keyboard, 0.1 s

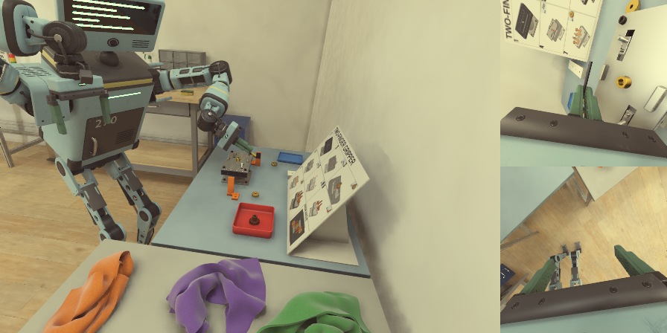R -428 238 677, 0 100 0, -50 0 -87, 110. L 24 415 992, 86 50 -14, -49 87 6, 4. Base. Camera 531, 3 45 89, 100 -7 0

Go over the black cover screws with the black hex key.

L> w1 x4
